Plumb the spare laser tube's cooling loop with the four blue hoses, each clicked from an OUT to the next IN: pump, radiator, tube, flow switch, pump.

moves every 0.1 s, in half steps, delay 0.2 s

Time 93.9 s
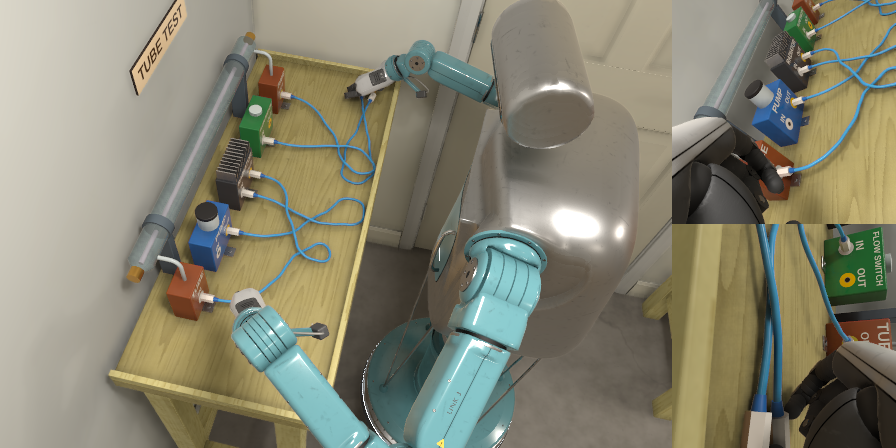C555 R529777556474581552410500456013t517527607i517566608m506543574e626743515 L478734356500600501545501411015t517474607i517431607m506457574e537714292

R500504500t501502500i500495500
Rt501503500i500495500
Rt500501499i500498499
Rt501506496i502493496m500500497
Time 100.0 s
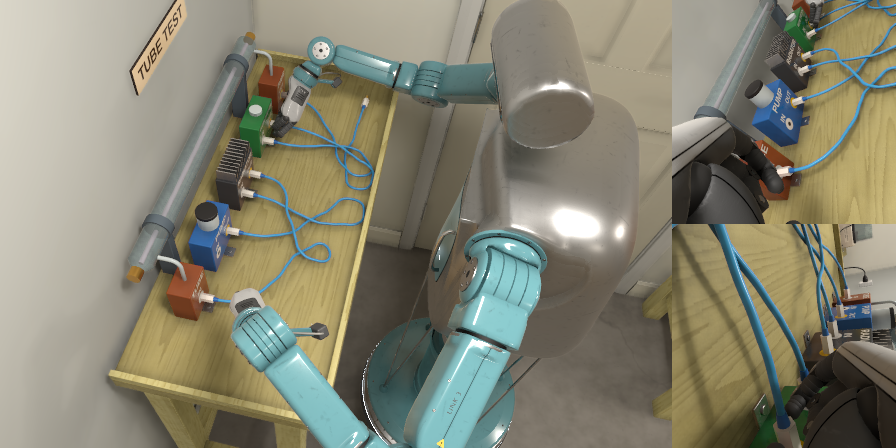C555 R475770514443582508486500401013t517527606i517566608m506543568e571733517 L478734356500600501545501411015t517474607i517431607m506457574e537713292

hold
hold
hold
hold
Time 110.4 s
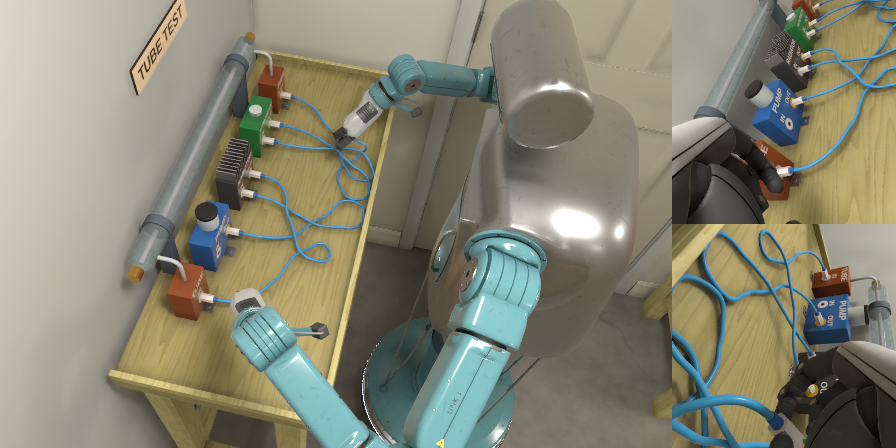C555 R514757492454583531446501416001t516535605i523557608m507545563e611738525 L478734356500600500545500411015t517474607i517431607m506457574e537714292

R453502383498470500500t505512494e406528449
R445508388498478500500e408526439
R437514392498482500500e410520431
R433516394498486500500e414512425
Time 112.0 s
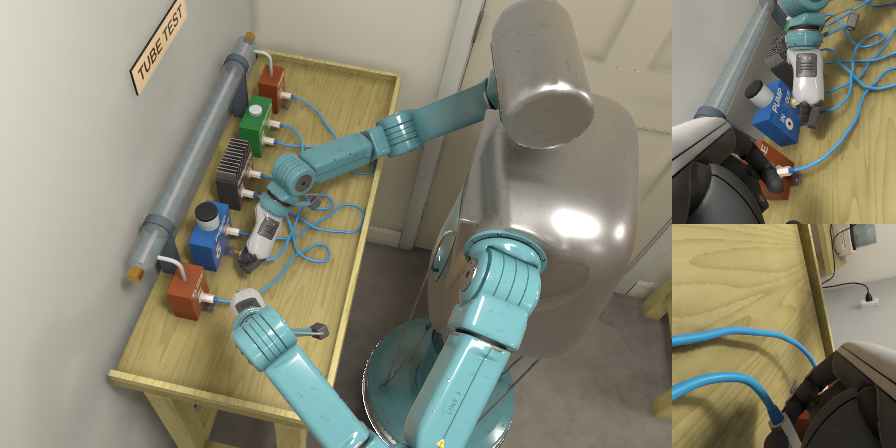C555 R463770415447584507488501401002t520534606i518558608m507545563e548734477 L478734356500600500545500411015t517474607i517431607m506457574e537713292

R492502502e496492502
hold
hold
hold
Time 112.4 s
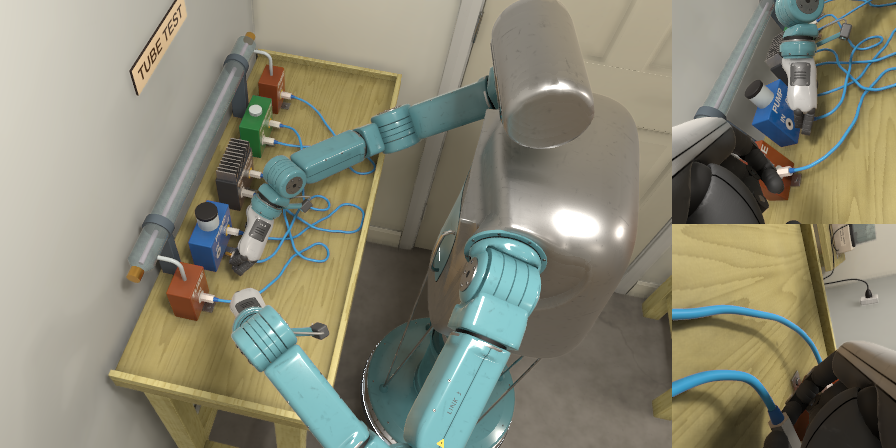C555 R460771415447584507488501401002t520534605i519558608m507545563e544730476 L478734356500600500545501411015t517474607i517431607m506457574e537713292

R494502500
R488502500498498502500e492488498
R484500500e488482498
R484500504500500500500e488482498
R486500502t501512494e490486496
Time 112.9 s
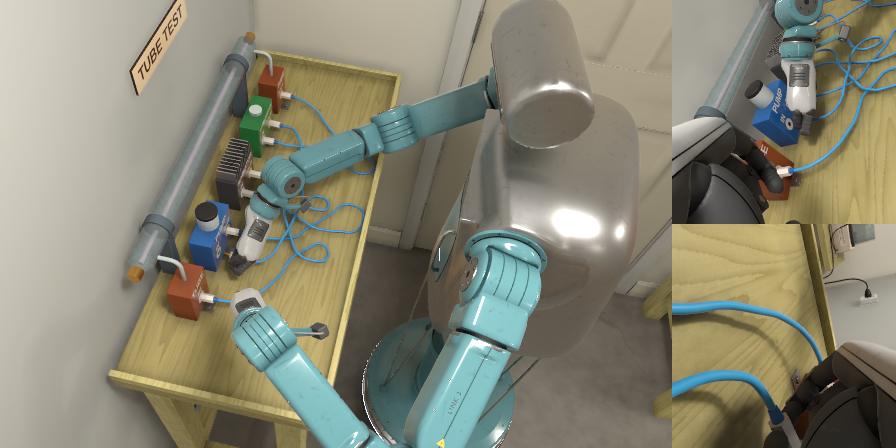C555 R459771415446584506488500401002t520534605i519558608m507545563e544729476 L478734356500600501545501411015t517474607i517431607m506457574e537713292

R488498502e490486498
R488494502e490484498
R488490502e490482498
R484492504e490482496
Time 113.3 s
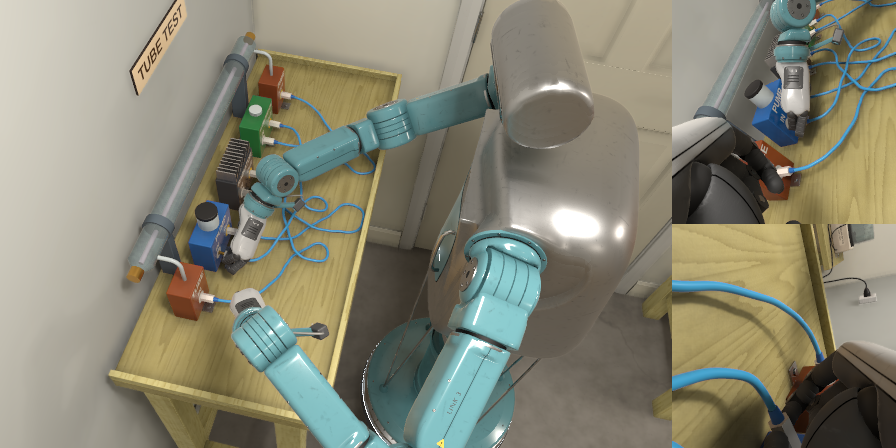C555 R456771415446584506489500401002t520534606i519558608m507545563e541725476 L478734356500600501545501411015t517474607i517431607m506457574e537714292

R480494507500498500500e488480492
R480496509500494500500e488480490
R478496511500494502500e490480486
R480498511500496502500e492482488
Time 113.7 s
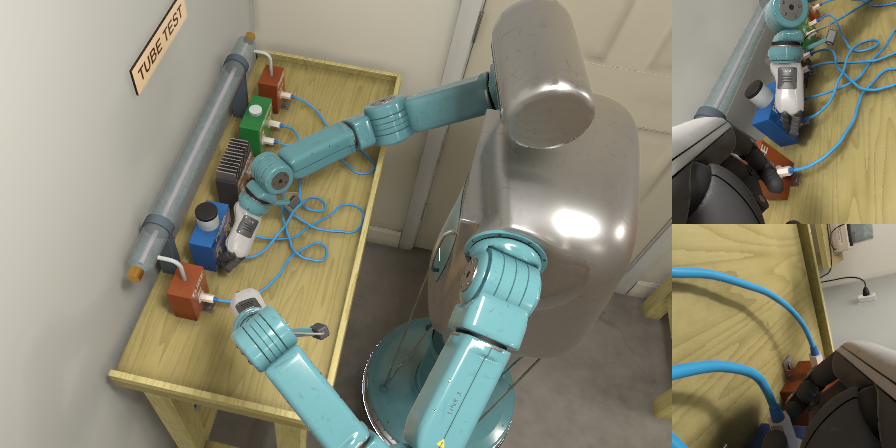C555 R454770416447584506489500401002t521534605i519558608m507545563e539722475 L478734356500600501545501411015t517474607i517431607m506457574e537714292

R478498513500496502500t498512495i503487492e492482486
R480498513
hold
hold
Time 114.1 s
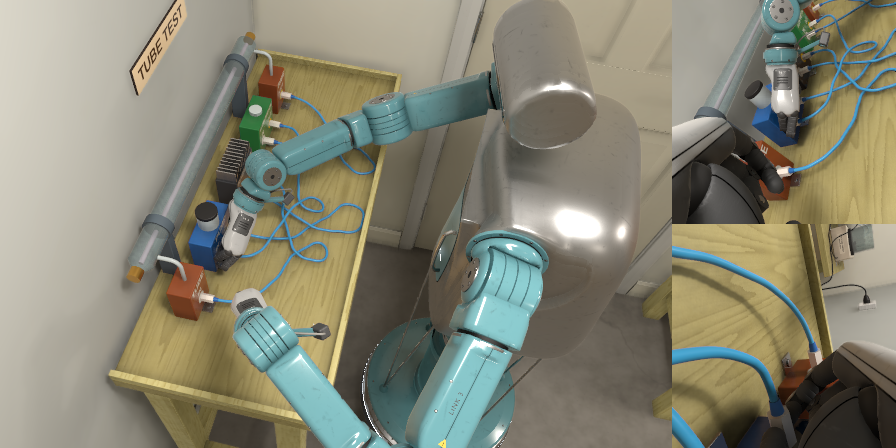C555 R451770416446584503494500400002t523535605i518558608m507545563e537718472 L479734356500600501545501411015t517474607i517431607m506457574e537713292

R492498508
R496500504
R500502502e498494510
R502502500e496492512
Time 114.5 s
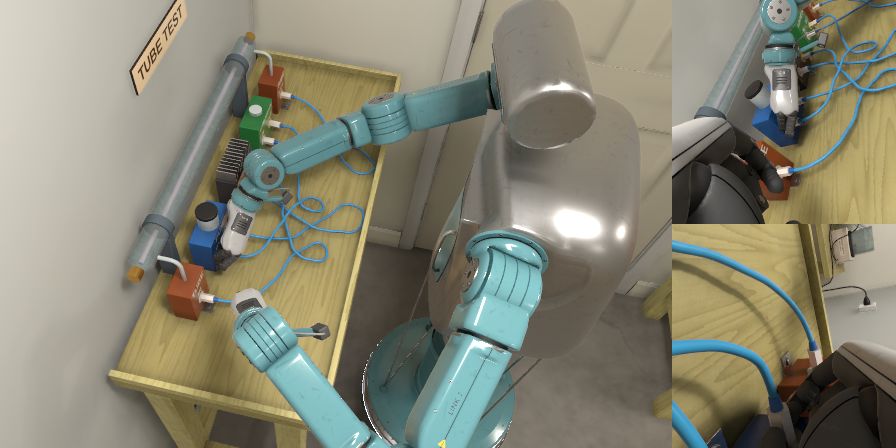C555 R451770416446584503495500400002t523535605i518558608m507545563e537718472 L478734356500600501545501411015t517474607i517431607m506457574e537713292

R504502500e498494508
Re498496506
R502502498t498510495i503488493
R502502498t498506497i502492495
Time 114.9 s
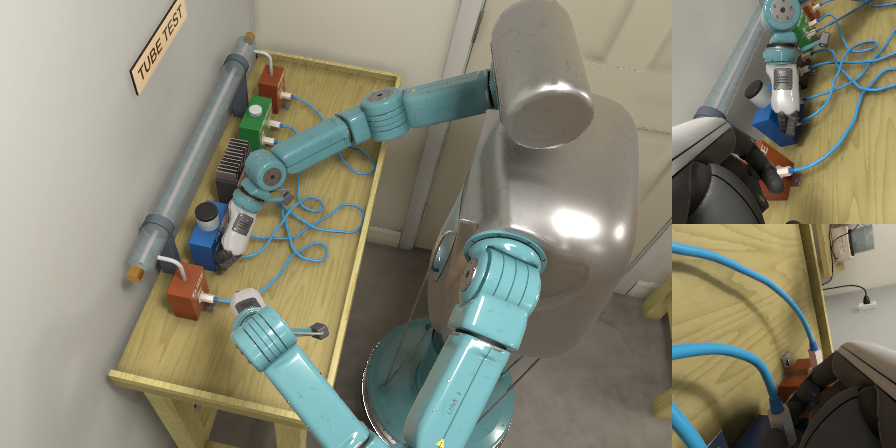C555 R451770416446584503494500400002t522535605i518558608m507545563e537717474 L478734356500600501545501411015t517474607i517431607m506457574e537713292

Rt498505498i500493496
Rt498507497i497492495
Rt499509496i500490494
R500500498t500511495i502489493
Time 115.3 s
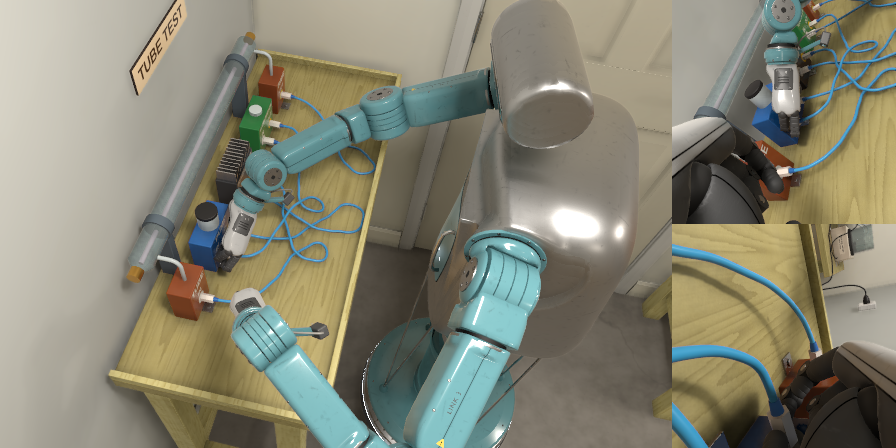C555 R452770416446584503494500400002t520534605i520558608m507545563e537717475 L478734357500600501545501411015t517474607i517431607m506457574e537714292

R502500498t501512494i503488493e498494506
Rt501513493i503487492e496490506
R504500498
Ri498487491
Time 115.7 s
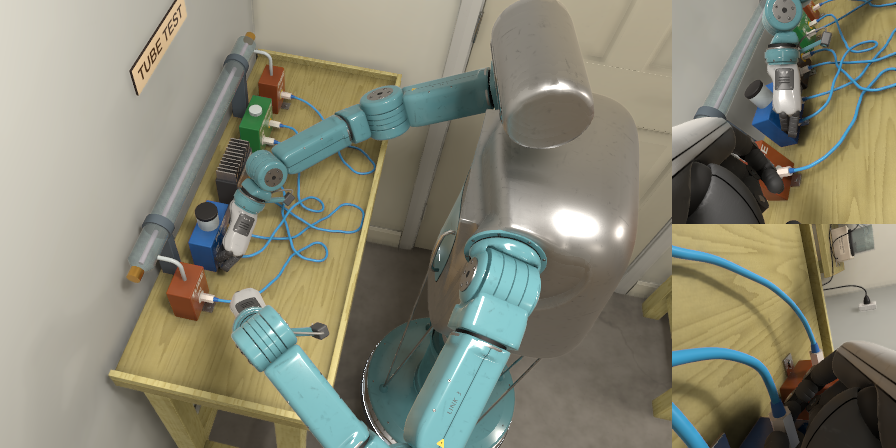C555 R452770416446584503494500400002t520534605i521558608m507545563e537716475 L478734356500600500545501411015t517474607i517431607m506457574e537714292

Rt502511495i502489493
Rt502512494i502488493
Ri503488492
Rt502510496i502490494
Rt501503498i501496498
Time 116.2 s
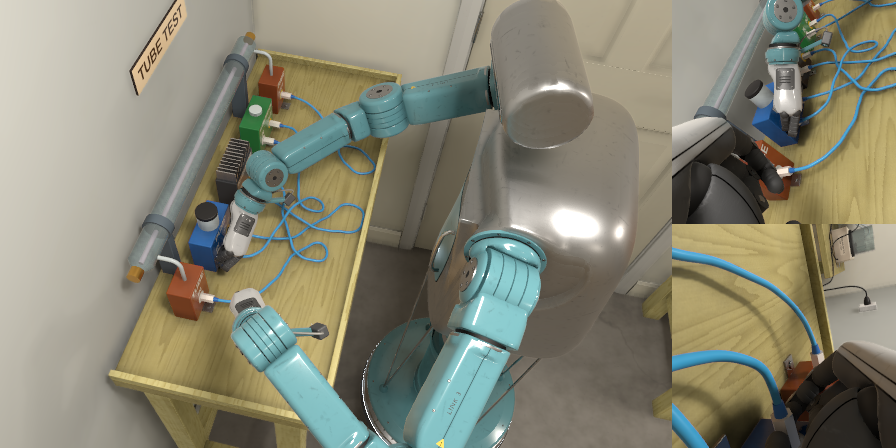C555 R452771416446584503494500400002t519535605i518558608m507545563e536716476 L478734356500600500545501411015t517474607i517431607m506457574e537714292

Rt500499500i500501500e498492502
Rt500498500
Rt500497501i500502500
Rt500497501
Rt500495501i499507499m500499502
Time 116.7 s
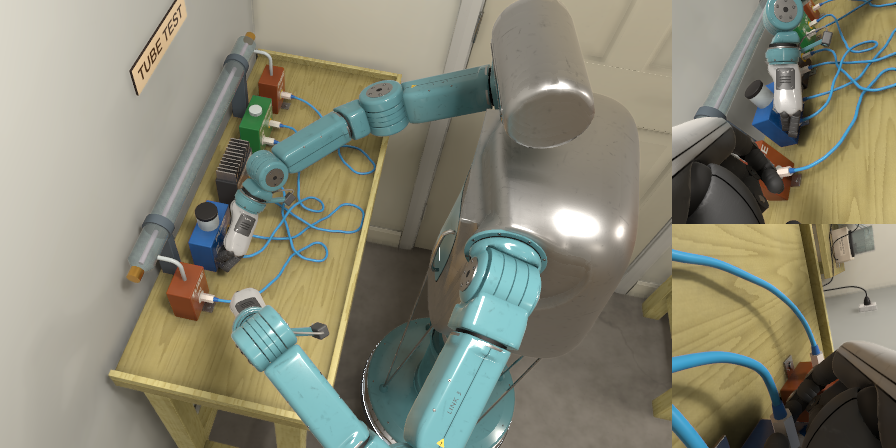C555 R452770416446584503494500400005t519533606i518559608m507545563e536715476 L478734356500600500545501411015t517474607i517431607m506457574e537713292

Rt499493500i499508499m500499506
Rt498493501m500498507
Rt498498500m500499507
Rm499500506
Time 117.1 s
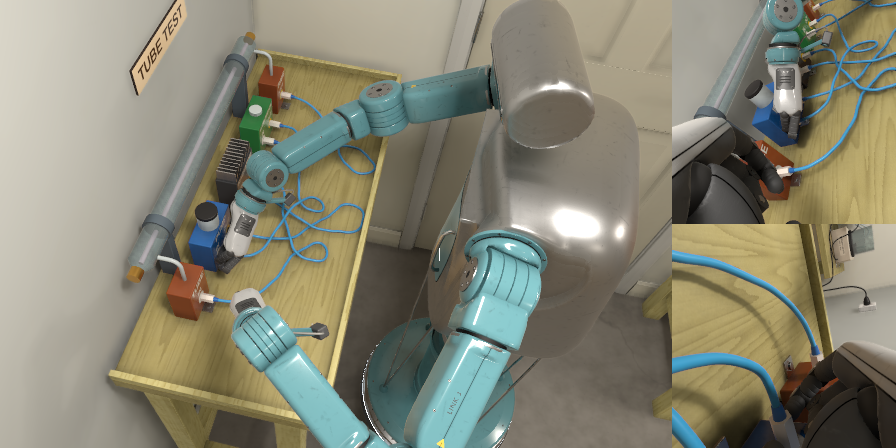C555 R452770416446584503494500400014t519526607i517566607m507544566e536715476 L478734356500600501545501411015t517474607i517431607m506457574e537713292

R498500502t499502499
hold
R498496500m500500501
R500490500e496490508
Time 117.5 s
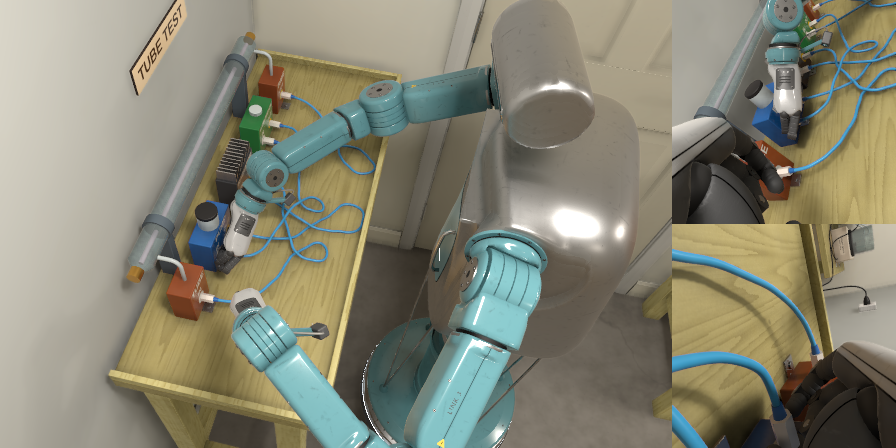C555 R452770416446584503494500400015t518526606i517568607m506543573e536715476 L478734356500600501545501411015t517474607i517431607m506457574e537713292

R508480498e497484522
R520470497500500500500t498497500i500503500m500500501
R542454493t498491501i499508500
R566440486t498489505i498513506
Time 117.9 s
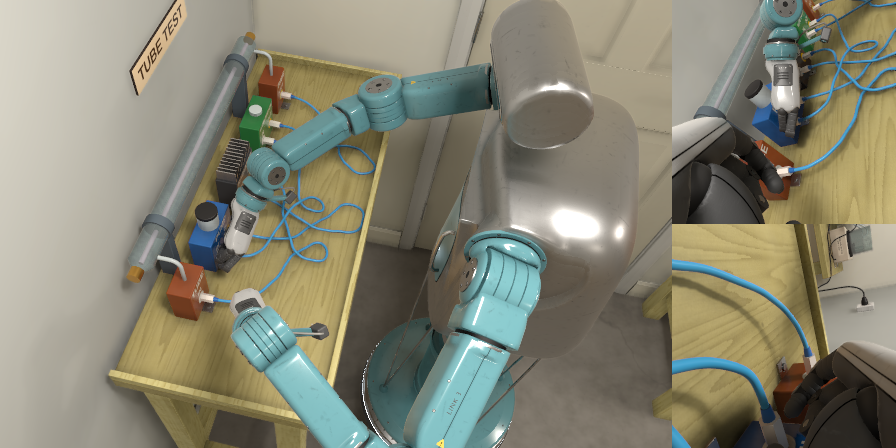C555 R453767416446584503494500400015t517526606i517568607m506543574e535713478 L478734356500600501545501411015t517474607i517431607m506457574e537714292

R586432483t498490505
R595430481t499493504
R597434481t499495503
R589442481i500501500
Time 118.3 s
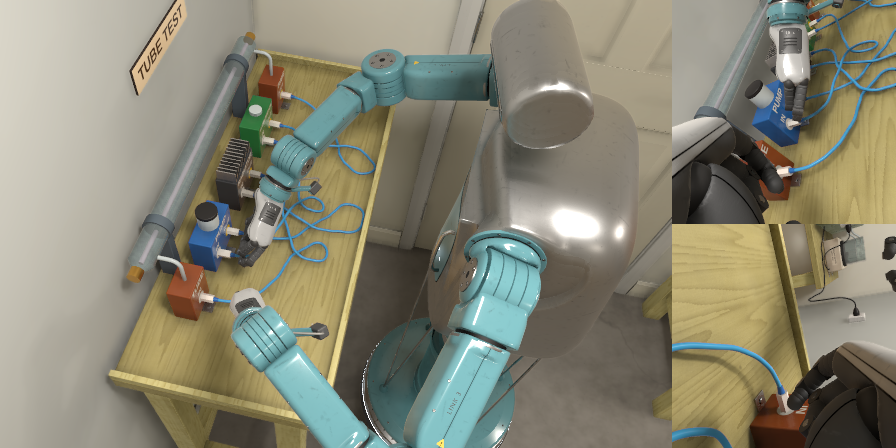C555 R468754413445584503494500400032t515515611i515581613m506543574e536707491 L478734356500600501545501411015t517474607i517431607m506457574e537714292

R566458486t500499501
R540476491t501500500
R518488495
hold
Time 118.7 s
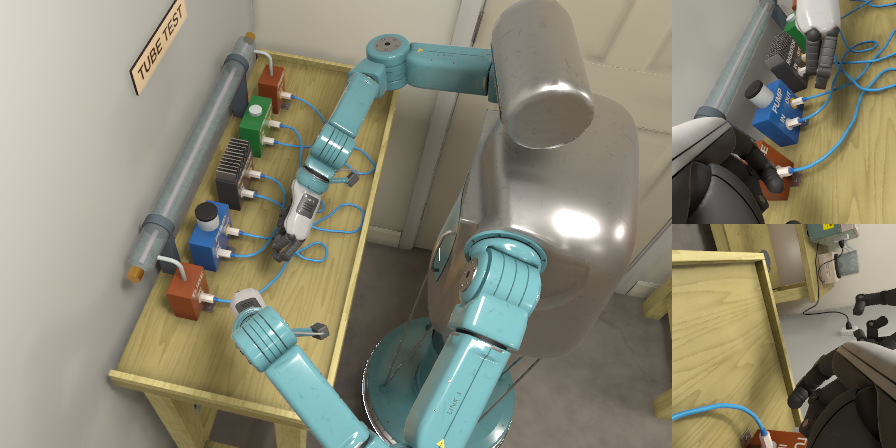C555 R485743410445584503494499400036t515511613i515582613m506543574e538703498 L478734356500600501545501411015t517474607i517431607m506457574e537714292

hold
hold
hold
hold
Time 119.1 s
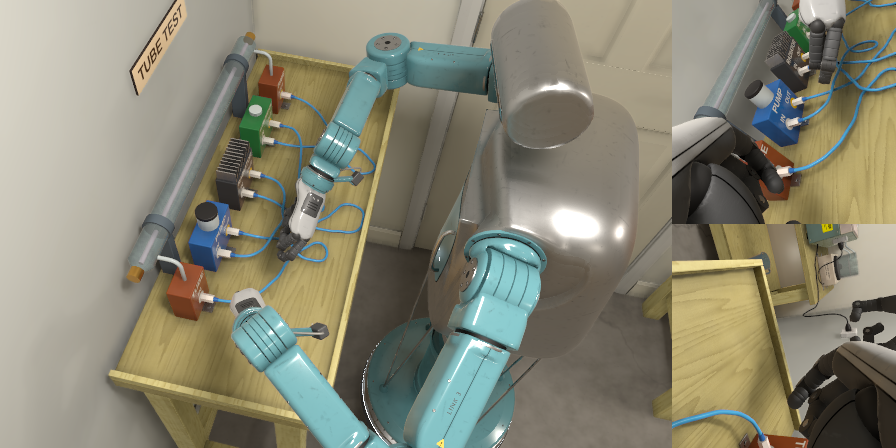C555 R486743409446584503494500400036t515511612i515582613m506543574e538702499 L478734356500600501545501411015t517474607i517431607m506457574e537714292

hold
hold
hold
hold
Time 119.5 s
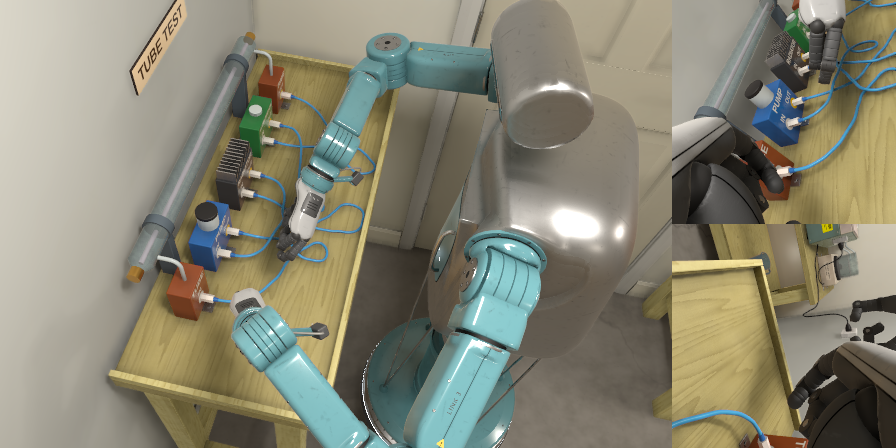C555 R486743409446584503494500400036t515511612i515582613m506543574e538702499 L478734356500600501545501411015t517474607i517431607m506457574e537714292

hold
hold
hold
hold
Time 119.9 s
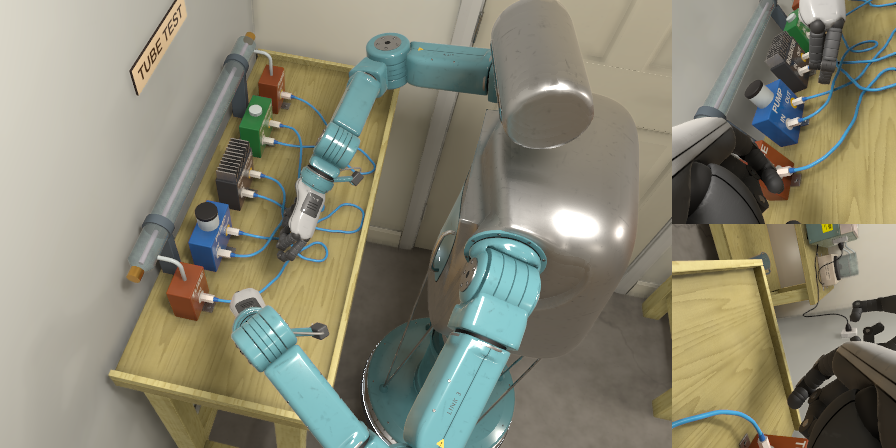C555 R486743409446584503494500400036t515511612i515582613m506543574e538702499 L478734356500600501545501411015t517474607i517431607m506457574e537714292

done
